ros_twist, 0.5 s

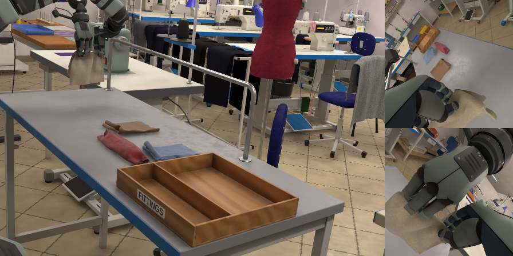R 545 16 1023, 0 17 -99, -1 99 17, 1, tips 14 35 103, 18 47 105, 3 48 105, -11 44 102. L 466 18 1024, -1 18 -98, 1 98 18, 0, tips 13 -35 102, 17 -48 104, 3 -48 104, -10 -45 102. Base. Camera -320 -1730 1354, 59 75 -30, 80 -59 9

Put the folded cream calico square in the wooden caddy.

right_twist: {linear: {x: 0.000, y: 0.001, z: 0.000}, angular: {x: 0.00, y: 0.00, z: 0.00}}
right_gripper: {position: 0.000}
right_thumb: {thumb_x: 0.000, thumb_y: 0.000, thumb_z: 0.000}
right_index: {index_x: 0.000, index_y: 0.000, index_z: 0.000}
right_middle: {middle_x: 0.000, middle_y: 0.000, middle_z: 0.000}
right_ring: {ring_x: 0.000, ring_y: 0.000, ring_z: 0.000}
left_twist: {linear: {x: 0.000, y: 0.001, z: 0.000}, angular: {x: 0.00, y: 0.00, z: 0.00}}
left_gripper: {position: 0.000}
left_thumb: {thumb_x: 0.000, thumb_y: 0.000, thumb_z: 0.000}
left_index: {index_x: 0.000, index_y: 0.000, index_z: 0.000}
left_middle: {middle_x: 0.000, middle_y: 0.000, middle_z: 0.000}
left_ring: {ring_x: 0.000, ring_y: 0.000, ring_z: 0.000}
cmd_vel: {linear: {x: -0.005, y: -0.085}, angular: {z: 0.000}}
